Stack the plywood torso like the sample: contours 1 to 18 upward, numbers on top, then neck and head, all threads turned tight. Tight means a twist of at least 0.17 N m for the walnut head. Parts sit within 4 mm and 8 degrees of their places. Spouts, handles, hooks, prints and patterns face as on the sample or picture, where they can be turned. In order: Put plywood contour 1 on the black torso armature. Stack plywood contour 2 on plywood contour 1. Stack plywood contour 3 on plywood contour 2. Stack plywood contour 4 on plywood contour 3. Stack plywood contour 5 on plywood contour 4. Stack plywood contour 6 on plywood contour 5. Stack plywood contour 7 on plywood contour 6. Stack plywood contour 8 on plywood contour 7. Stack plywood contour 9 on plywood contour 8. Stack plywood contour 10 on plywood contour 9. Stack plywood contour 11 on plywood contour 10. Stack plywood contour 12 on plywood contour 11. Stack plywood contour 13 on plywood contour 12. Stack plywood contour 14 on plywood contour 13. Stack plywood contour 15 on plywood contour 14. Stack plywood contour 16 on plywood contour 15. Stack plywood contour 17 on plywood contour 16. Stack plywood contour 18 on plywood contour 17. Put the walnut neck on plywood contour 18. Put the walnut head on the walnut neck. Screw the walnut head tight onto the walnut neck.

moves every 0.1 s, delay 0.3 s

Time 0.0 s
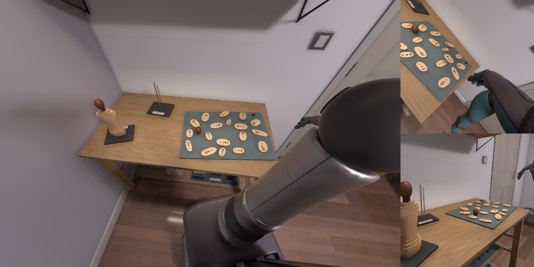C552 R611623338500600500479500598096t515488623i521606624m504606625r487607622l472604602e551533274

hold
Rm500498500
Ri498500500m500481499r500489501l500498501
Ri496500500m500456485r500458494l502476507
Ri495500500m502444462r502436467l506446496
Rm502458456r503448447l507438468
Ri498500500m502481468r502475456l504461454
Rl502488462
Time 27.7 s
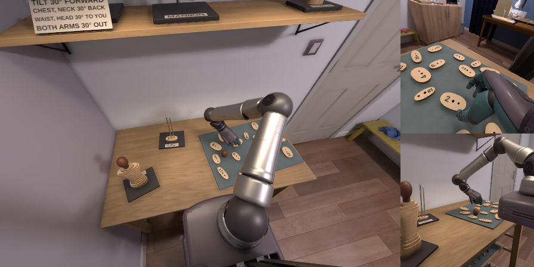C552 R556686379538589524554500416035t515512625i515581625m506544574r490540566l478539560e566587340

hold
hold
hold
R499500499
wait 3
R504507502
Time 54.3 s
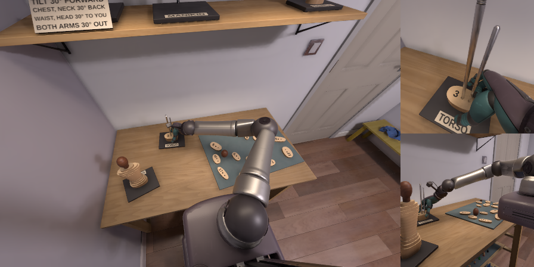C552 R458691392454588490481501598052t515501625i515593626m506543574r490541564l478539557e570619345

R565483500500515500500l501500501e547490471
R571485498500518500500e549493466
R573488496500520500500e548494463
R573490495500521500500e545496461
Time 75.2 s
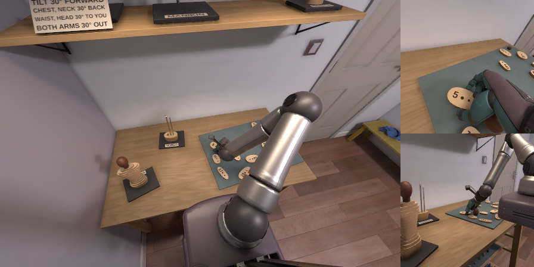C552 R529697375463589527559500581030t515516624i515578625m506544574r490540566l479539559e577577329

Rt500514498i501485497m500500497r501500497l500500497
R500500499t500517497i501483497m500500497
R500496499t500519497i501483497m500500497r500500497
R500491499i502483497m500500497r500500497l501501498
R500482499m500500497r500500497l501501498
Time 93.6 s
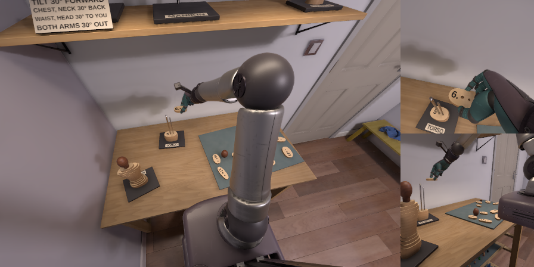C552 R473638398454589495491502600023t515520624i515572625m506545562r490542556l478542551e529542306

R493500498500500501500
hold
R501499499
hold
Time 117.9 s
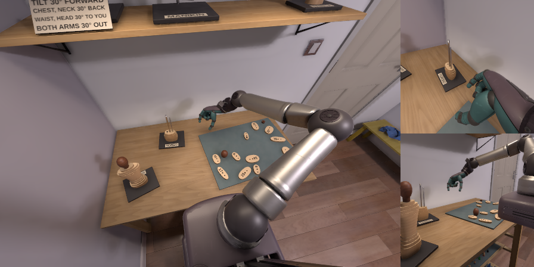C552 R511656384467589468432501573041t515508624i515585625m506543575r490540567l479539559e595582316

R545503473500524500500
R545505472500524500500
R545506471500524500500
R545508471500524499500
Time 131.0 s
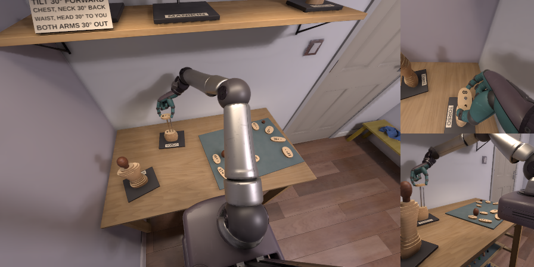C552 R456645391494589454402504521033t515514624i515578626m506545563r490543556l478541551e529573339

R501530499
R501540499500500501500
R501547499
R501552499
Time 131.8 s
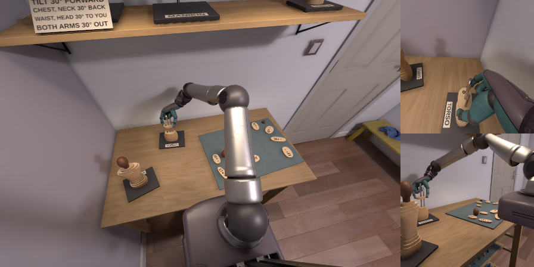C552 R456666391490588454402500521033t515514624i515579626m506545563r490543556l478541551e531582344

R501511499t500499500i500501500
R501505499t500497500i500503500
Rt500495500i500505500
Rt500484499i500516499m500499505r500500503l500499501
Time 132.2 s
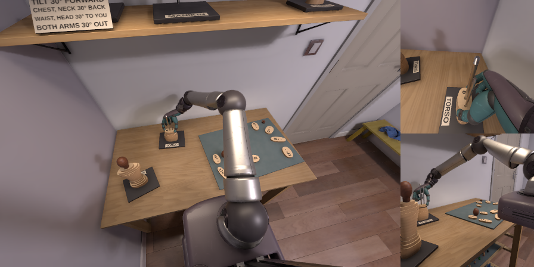C552 R456676391490589455402500521034t515513624i515579626m506545563r490543556l478541551e531589347

Rt500488500i500513500m500498507r500499504l501498505
Rm500499509r500498507l500499504
Ri500501500m500500506r500499504l500499503
Rm500501504r500501503l500500502
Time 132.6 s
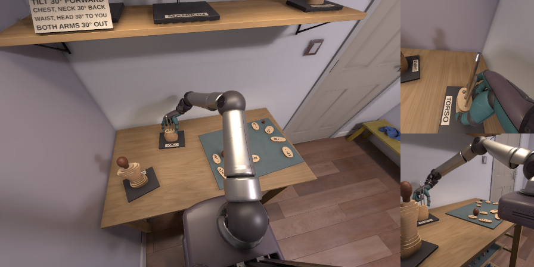C552 R456677391490589455402500521053t515500624i515593626m506543567r490542558l478540553e531590347

Rm500501502r500500502
R501498500m500500502r500500502l501500502
R504495505
R508492511r500500502l500500502
R520488516500502500500l500500502
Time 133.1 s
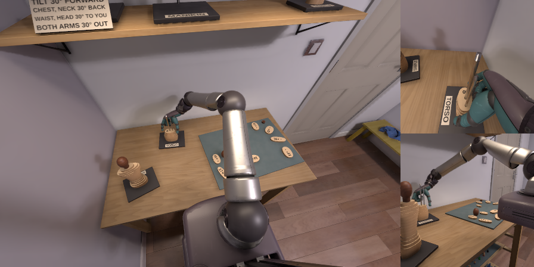C552 R456677391490589455402500521055t515499624i515594626m506544573r490542563l478540556e531590347

R533486517500505500500r500499501
R549487510500508500500e528483493
R561490501500511500500t500505500i500496500
R569494492500513500500
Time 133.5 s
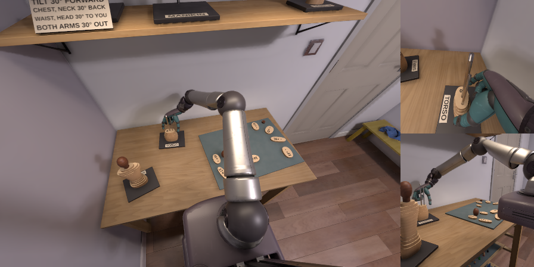C552 R458676394490589455402500521055t515499624i515594626m506543574r490541565l478540559e531590347

R571496485500514500500t500505500i500496500
R571499480500515500500t500503500i500497500
R570501476500515500500t500509500i500492500m500500498r500500499l501500499
R570503474500516500500t500504500i500497500m500500499r500500501l501500500
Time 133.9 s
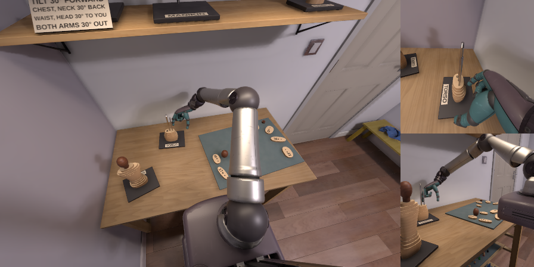C552 R478672396484589457406500533049t515503624i515591626m506543574r490540566l478539559e546580342

R569504472500517499500t500499500i500501500m499500500
R569504472500517499500m500500501r500500501
R568504471500517499500
R568504472500517500500
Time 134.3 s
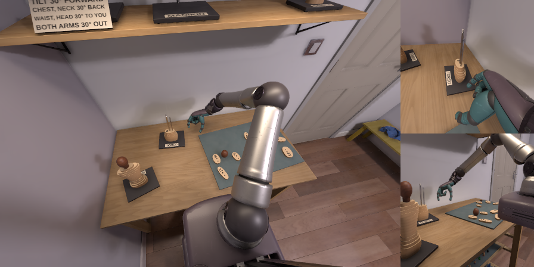C552 R500673389477589460413499549040t515509624i515585626m506543573r490540566l479539559e562572333

R568505471500517500500
R568506471500516500500
R567507471500515500500
R566508471500515500500e527494468
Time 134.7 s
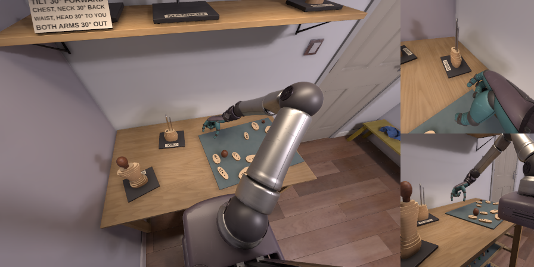C552 R519674382471589465422500563046t515505624i515588626m506543574r490540566l479539559e572567324

R566510471500514499500e525496470
R564514470500513499500
R559519471499511499500
R545521476499508500500
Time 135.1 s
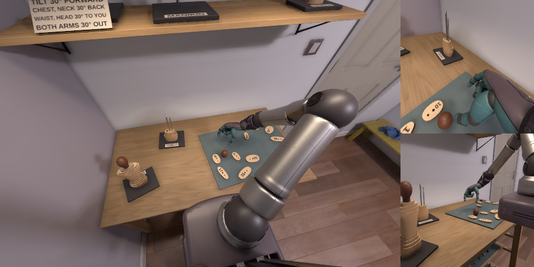C552 R540676373465589471435499576046t515505624i515588626m506543574r490540566l479539559e583565313

R529521482
R514517488500502500500
R505512493
R501507496
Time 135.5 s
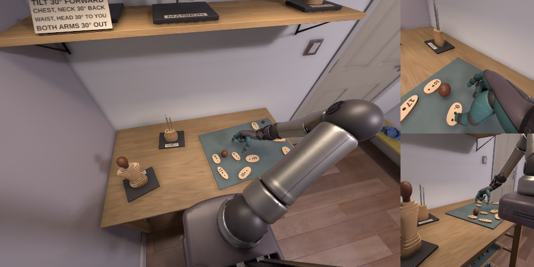C552 R560683364462589475446500584046t515505624i515588626m506543574r490540566l479539559e592567305

hold
hold
hold
hold
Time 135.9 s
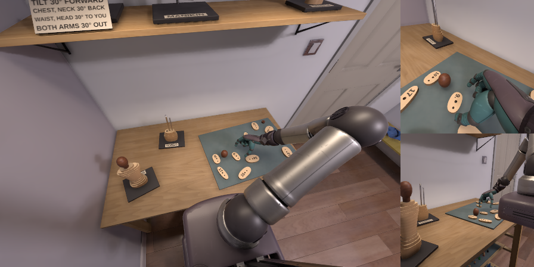C552 R562687362461589476447500585046t515505624i515588626m506543574r490540566l479539559e594569304

hold
hold
R498499500
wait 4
R494506495
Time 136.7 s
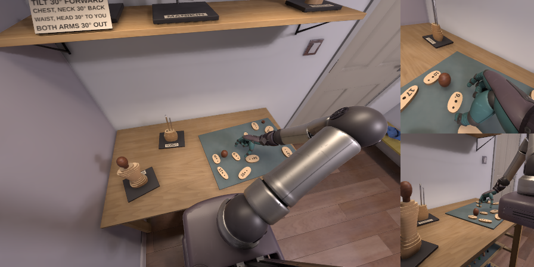C552 R562687362462589476447500585046t515505624i515588626m506543574r490540566l479539559e594569304

R489513492
R486519490
R487522491
R490520493
R494518495t500506500i500495500
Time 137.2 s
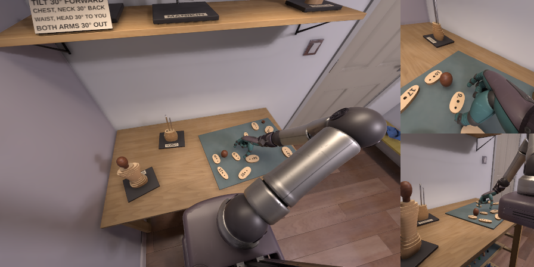C552 R560690360462589476447500585046t515505624i515588626m506543574r490540566l479539559e596571305

R497514497t500512500i500489500
R498510498t500507500i500494500
R499506499t500505500i500496500r500500499
Rt500510499i501491499m500500497r500500497l500500498
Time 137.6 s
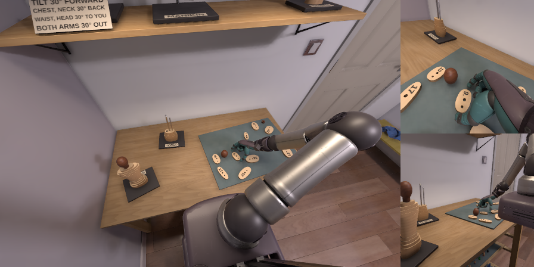C552 R557696359461589476447500585042t515508624i515586626m506543574r490540566l479539559e598575306

Rt500517498i501484498
Ri501484498m500500497r500500497l500500497
Rt500519498i501482498m500500497r500500497
Rm500500497r500500497l501500498
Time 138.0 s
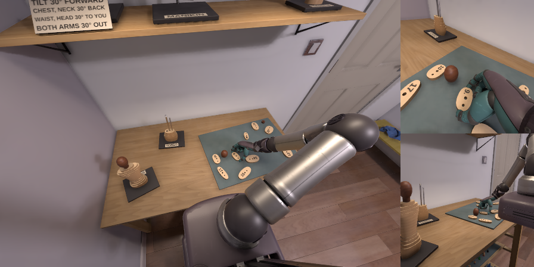C552 R557698359461589476447500585035t516512624i515582625m506543572r490540564l479540558e599577306

R500496499m500500497r500500497l501501498
R500491499m500500497r500500497l501501498
R500482499
R499476499m500500497r500501497l500500498
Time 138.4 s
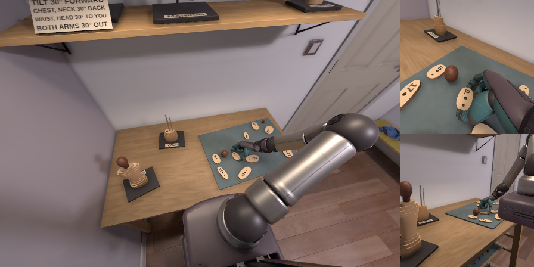C552 R557698359461589476447500585034t516513625i515581625m506543569r490540561l479540556e599577306

R499479499
hold
Rt501518497m500501498r499501499l500501498
hold
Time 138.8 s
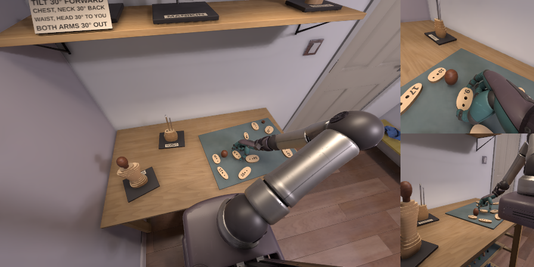C552 R557693359462589476447500585034t515513625i515581625m507543565r490541558l479540553e597574305

hold
Rm500501499r500501499
R499498499
R496491500
R491481502
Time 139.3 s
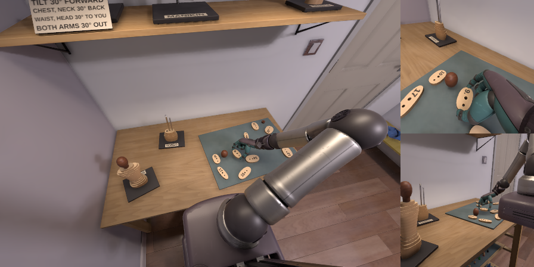C552 R557690359462589476447500585035t515513624i515582625m507544563r490542557l478541551e596571304

R480468504
R469458506500498500500
R458454508500495500500
R451455509500491500500
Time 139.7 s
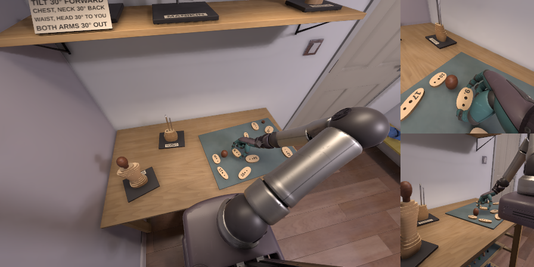C552 R555686360461589476447500585035t515513624i515582625m506545563r490542556l478541551e593567303

R445458510500487500500
R442461510500484500500
R440464511500482501500
R440466512500481501500
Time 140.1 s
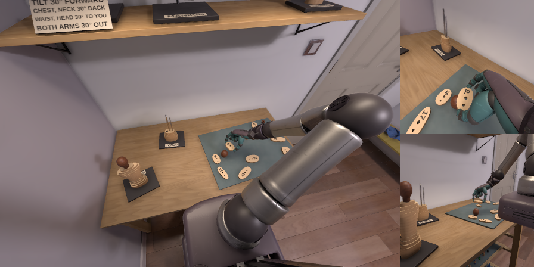C552 R541672363464589473440500580035t515513624i515582625m506545563r490542556l478541551e583557303

R438468513500480501500
R438471514500479500500
R436473516500478500500
R436476517500478500500
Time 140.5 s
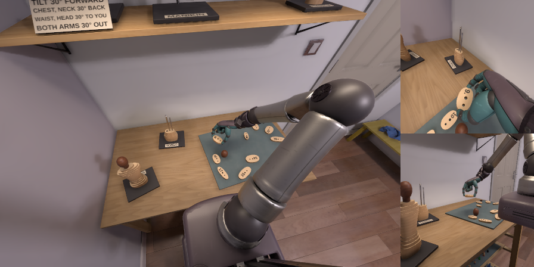C552 R522661366470589466425500566035t515513624i515582625m506545563r490542556l478541551e573553308

R435478517500478501500
R434480516500478501500
R433481516500478501500
R433482515500478500500
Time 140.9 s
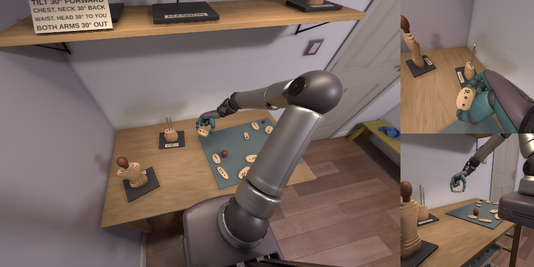C552 R505654371478589460413500549035t515513624i515582625m506545563r490542556l478541551e565554315

R433483514500478500500
R433483513500479500500
R433484512500480500500
R433484511500481500500
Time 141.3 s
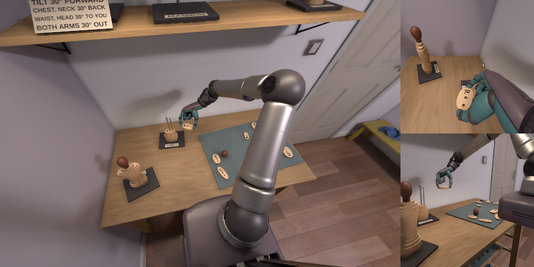C552 R484648376488589456403500526035t515513624i515582625m506545563r490542556l478541551e554559325

R433484511500482500500
R434484511500484501500
R440487512500487501500
R449490512501491500500
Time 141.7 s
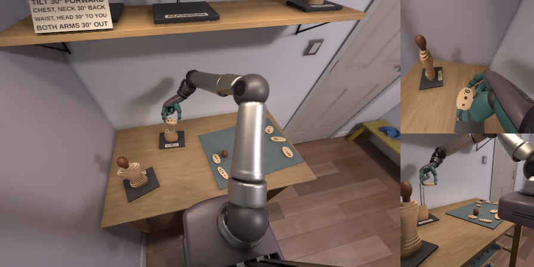C552 R460642381500589454400500501035t515513624i515582625m506545563r490542556l478541551e535570338

R466494509501495500500
R482496505
hold
hold
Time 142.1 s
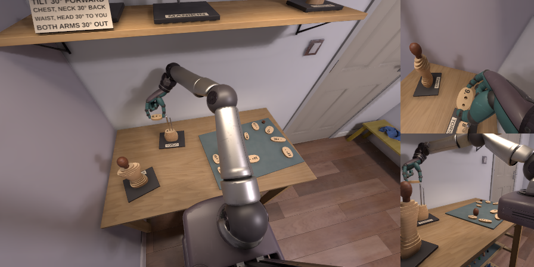C552 R445639384505589454401500489035t515513624i515582625m506545563r490542556l478541551e521580342

hold
hold
hold
hold
R502499499
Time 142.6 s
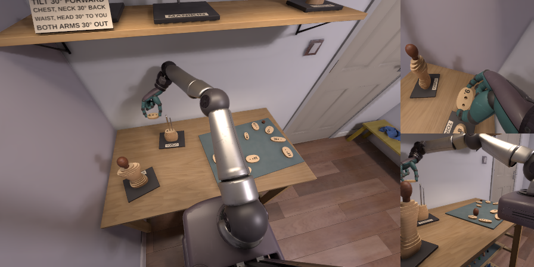C552 R441638386505589454401500488035t515513624i515582625m506545563r490542556l478541551e515584343

R503499499
R503499499500499500500
hold
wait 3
R506499501
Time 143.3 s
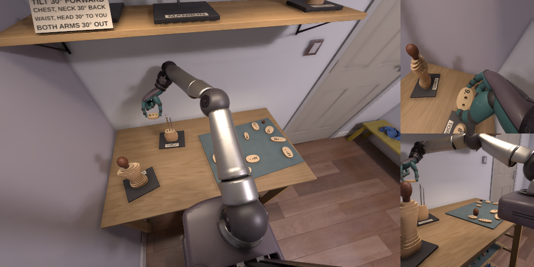C552 R442638386505589454401500488035t515513624i515582625m506545563r490542556l478541551e516585343

R512499503
R520500506
R526500508
R529501509
R528502509
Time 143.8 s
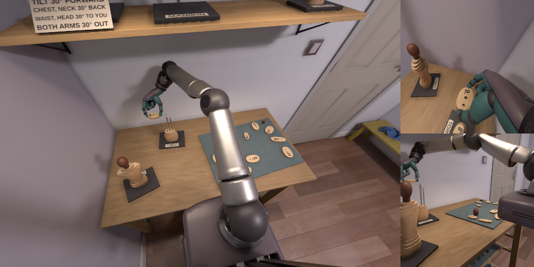C552 R443638386506589454401500487035t515513624i515582625m506545563r490542556l478541551e516585343

R525502508
R520502507
R514503504500500499500
R509504502500500498500
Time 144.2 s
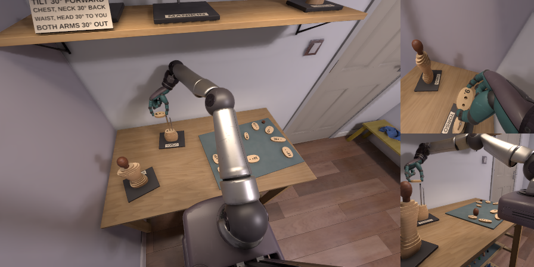C552 R451639389506589454401500487035t515513624i515582625m506545563r490542556l478541551e520584344

R505506500
R502507499500500497500
R501508499500500497500
R499508499501500496500
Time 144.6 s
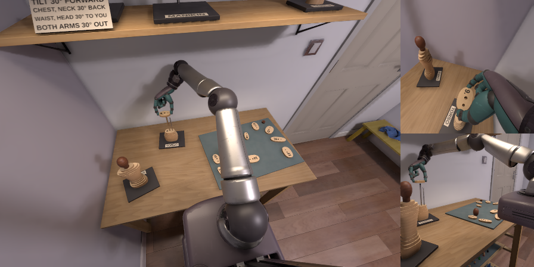C552 R456640391506589454401501488035t515513624i515582625m506545563r490542556l478541551e522585344

R500509499
R500509499
R501510499500500502500
R502510499499500504500
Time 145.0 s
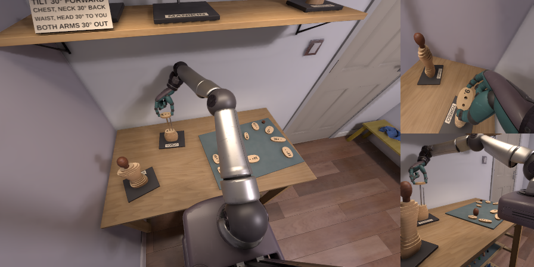C552 R456643391509588454401504488035t515513624i515582625m506545563r490542556l478541551e521586345

R503512499499500505500
R503514499
R502522499
R502529499500500501500
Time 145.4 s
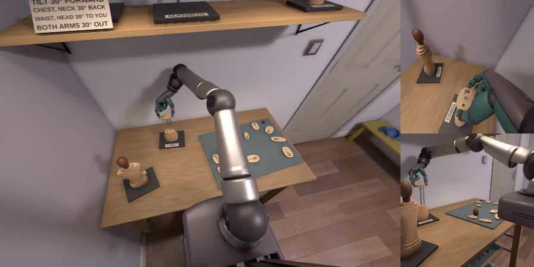C552 R456646391508589454401503488035t515513624i515581625m506545563r490542556l478541551e522587345

R501537499
R501542499
R501544499
R501544499t500518498r500501499
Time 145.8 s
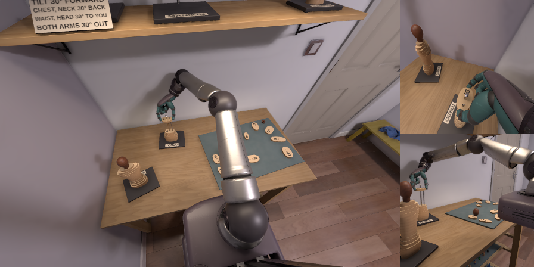C552 R456654391506589454401501488035t515513624i515581625m506545563r490542556l478541551e523591347

R501537499
R501529499t500514499i502486499r500501500
R501518499t500505500i500495500r500499500
R501511499t501499500i500501500
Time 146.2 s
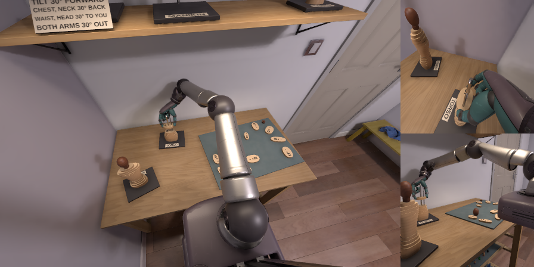C552 R456668391506588454401500488035t515513624i515581625m506545563r490543556l478541551e522598349

Rt501497500i500503500
Rt501495500i500505500
Rt500484499i500515499m500499505r500498503l500499501
Rt500487500i500512500m500498507r500499506l500498505
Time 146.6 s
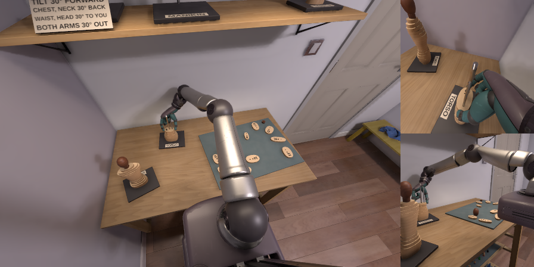C552 R456674391506589454401500488038t515511625i515583626m506545563r490542556l478541551e522601349

Rt500491500m500499508r500499505
Rt500498500i500501500m500500506
Rt500501500m500500505r500500502l501500504
Ri500499500r500500502l501500504
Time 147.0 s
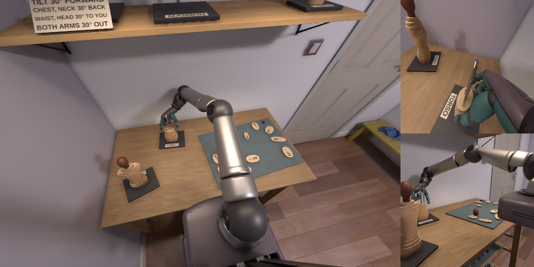C552 R456675391506589454401500488056t515499624i515595625m506544567r490540559l478540552e522601349

R501498499r500500504
R501490500r500500502
R501478502t500499500r500500502
R502460503
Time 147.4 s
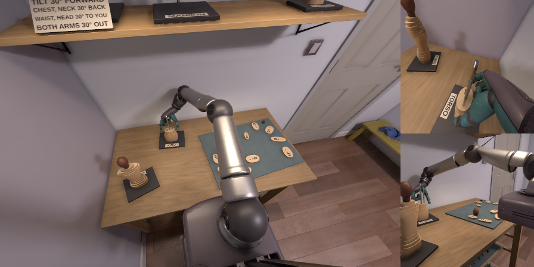C552 R456675391506589454401500488057t515498624i515596625m506543574r490540563l479539558e522601349

R504445504
R507435502
R510432499t500505500i500496500
R515434492500498500500
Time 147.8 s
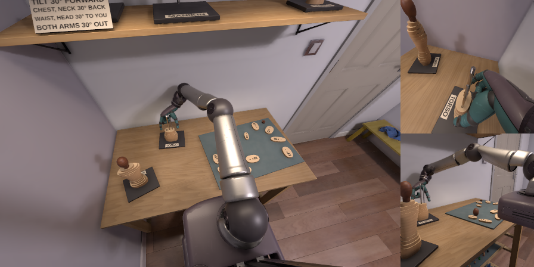C552 R457667392506589454401500488057t515497624i515596625m506543574r490540565l479539559e522596348

R520440485500496500500i500496500
R526455477500491500500t500503500i500497500
R529471470500485500500t500509501i500491501m500500498r500500499l500500498
R529489465499480500500t500504500i500497500m499500500r500500501l500499500
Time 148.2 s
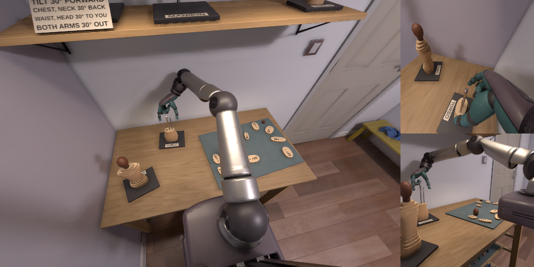C552 R459649392506589454401500487052t515501625i515593626m506543574r490540565l479539559e524588346

R528501463499477500500t500499500i500502500m500500501l500500501
R526510464499476500500l500500501
R525514466500475500500
R523517468500475500500
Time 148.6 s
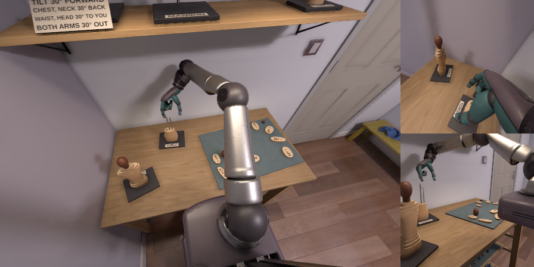C552 R468638383514589456404500471043t515507625i515586626m506543573r490540566l479539559e531576341

R522519470500475500500
R521519472500475500500
R520519473500475500500
R520520474500475500500
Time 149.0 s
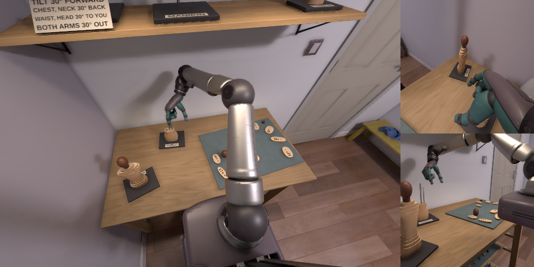C552 R476642372525589461416500446049t515503625i515591626m506543575r490540566l479539559e533573340

R519520475500475500500
R520521475500475500500
R520521476500475500500
R520521477500475500500
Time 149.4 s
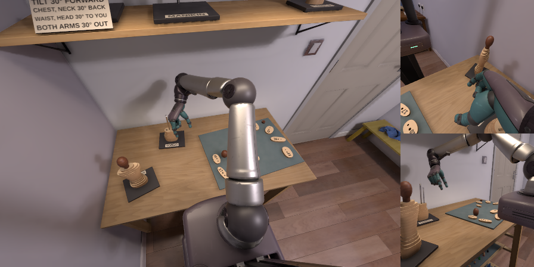C552 R482648365533589469431500428049t515503625i515591626m506543575r490540566l479539559e533572339

R520521478500475500500
R521521478499476500500
R522522479499476500500
R524523480500476500500
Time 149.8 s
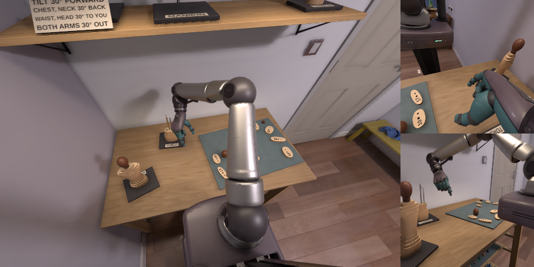C552 R489655358541589479453501412049t515503625i515591626m506543575r490540566l479539559e532571338

R525523481500475501500
R528523482500475501500
R530523485500475500500
R533524489500475500500
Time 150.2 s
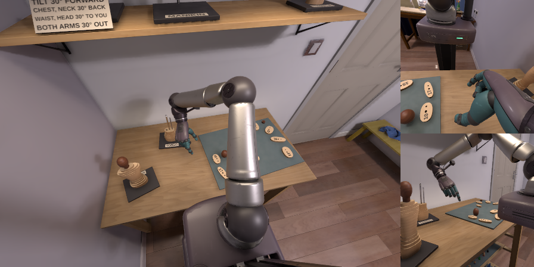C552 R495662352545589490479500402049t515503625i515591626m506543575r490540566l479539559e532571338

R535525492500475500500
R538526498500475500500
R539528502500476500500
R535530506500479500500
